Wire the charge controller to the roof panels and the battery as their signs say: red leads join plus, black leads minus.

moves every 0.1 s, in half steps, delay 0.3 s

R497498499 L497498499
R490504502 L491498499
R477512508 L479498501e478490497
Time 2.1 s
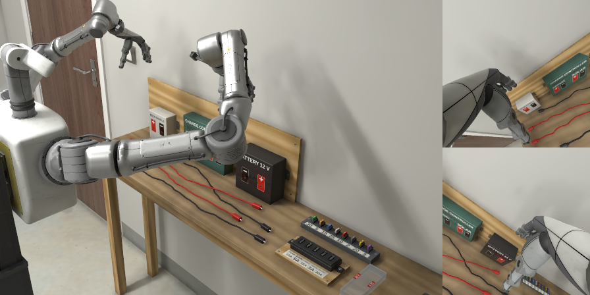C528 R510652625500600500572500569104t509490633i525612635m507613635r489613631e503640530 L417646713500600500428500431104t509510633i525388635m506387635r489387631e325644711

R463520516 L459498504e449480493
R450526520 L436498506e428484490
R442530523 L422498509e421490486
R443532525 L421498510e417496483
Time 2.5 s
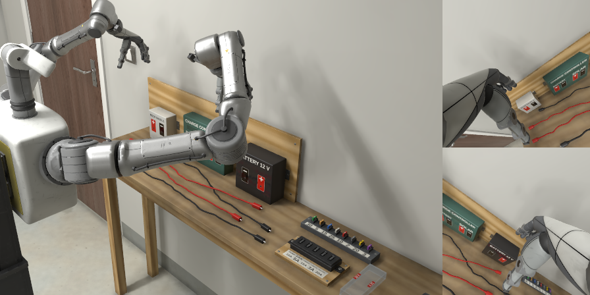C528 R507654626500600500572500569104t509490633i525612635m507613635r489613631e503640531 L414646713500600500428500431104t509510633i525388635m506387635r489387631e322643711

R445534524 L429498509
R447534524 L441498507
R447534524 L458498502
R447534524 L471498502
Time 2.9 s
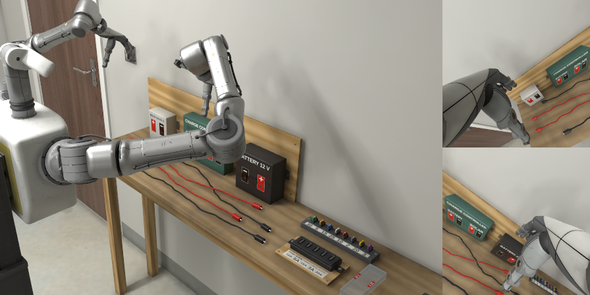C528 R495661632500600500572500569104t509490633i525612635m507613635r489613631e503643536 L399646716500600500428500431104t509510633i525388635m506387635r489387631e305640707

R446532522 L485498499
R446532522
R447532524
R447534524 L499498498
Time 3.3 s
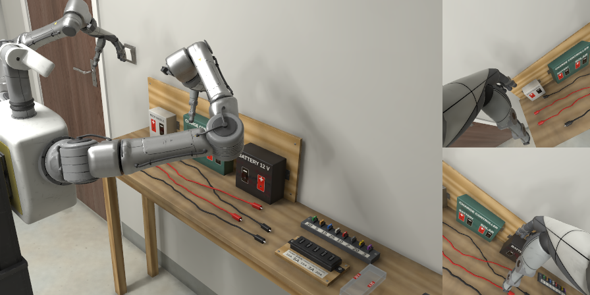C528 R484668637500600500572500569104t509490633i525612635m507613635r489613631e502645544 L390646717500600500428500431104t509510633i525388635m506387635r489387631e294639704

R446534522
R446532522e487500545
R446532522e486494543
R448530521e486502543
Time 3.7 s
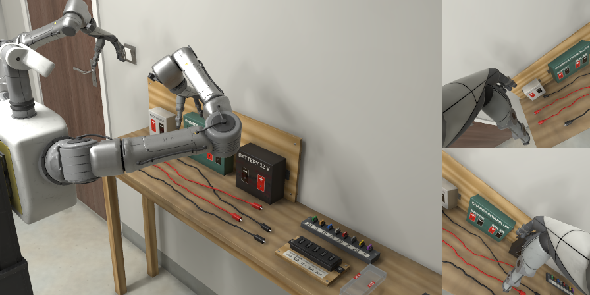C528 R472676643500600500572500569104t509490633i525612635m507613635r489613631e501648554 L390646717500600500428500431104t509510633i525388635m506387635r489387631e293638703

R457526516
R470520511
R482510504
hold
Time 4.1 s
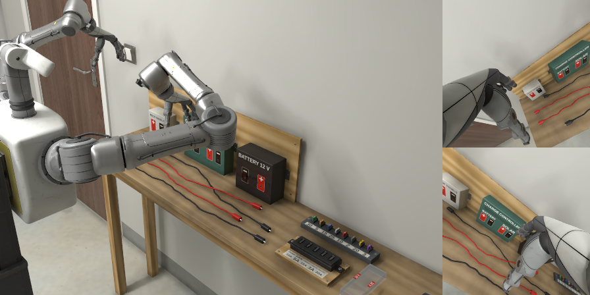C528 R461683648500600500572500569104t509490633i525612635m507613635r489613631e498647564 L390646717500600500428500431104t509510633i525388635m506387635r489387631e293638703

R499498496
hold
hold
hold
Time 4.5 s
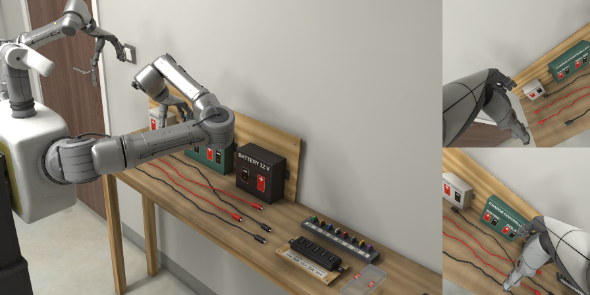C528 R458685650500600500572500569104t509490633i525612635m507613635r489613631e497649568 L390646717500600500428500431104t509510633i525388635m506387635r489387631e293638703

hold
R501498496 L500496494
hold
L498496494
R499498496
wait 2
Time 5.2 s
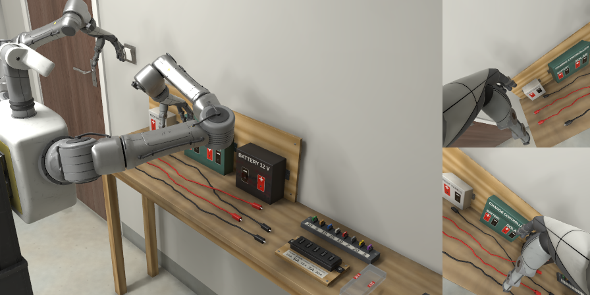C528 R458685650500600500572500569104t509490633i525612635m507613635r489613631e497649568 L390646717500600500428500431104t509510633i525388635m506387635r489387631e293638703

R501498496r500498500 L501498496
Rr499474500
Ri501500500r499442481
Rr500439454
Rr502463448
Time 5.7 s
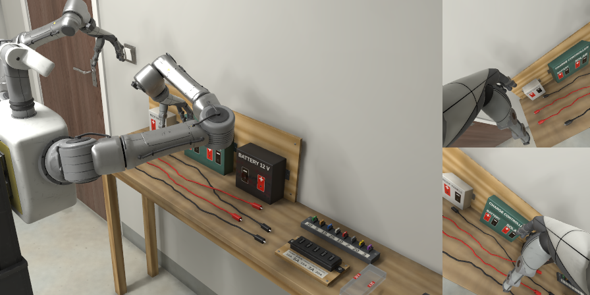C528 R458685650500600500572500569104t509490633i525612635m507613635r489613631e497649567 L390646717500600500428500431104t509510633i525388635m506387635r489387631e293638703

Rr502489466
hold
Rr500500494
Rr500501496 B500501500
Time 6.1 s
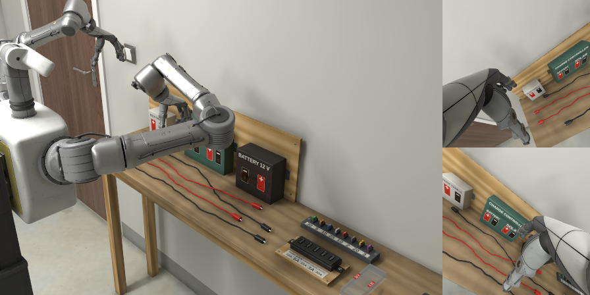C528 R458685650500600500572500569104t509490633i526612635m507613635r488544588e497649567 L390646717500600500428500431104t509510633i525388635m506387635r489387631e293638703

B502506500
B505515500
B509525500
B512535499
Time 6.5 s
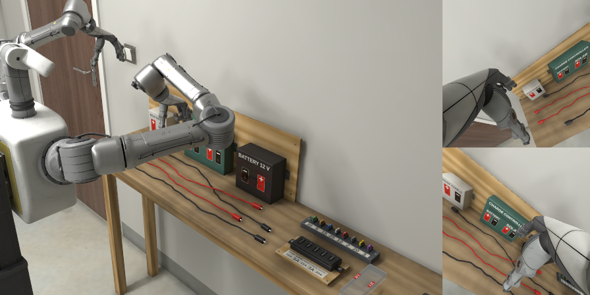C528 R458685650500600500572500569104t509490633i526612635m507613635r489543573e497649568 L390646717500600500428500431104t509510633i525388635m506387635r489387631e293638703

B515543499
B518550500
B520556500
B521561499
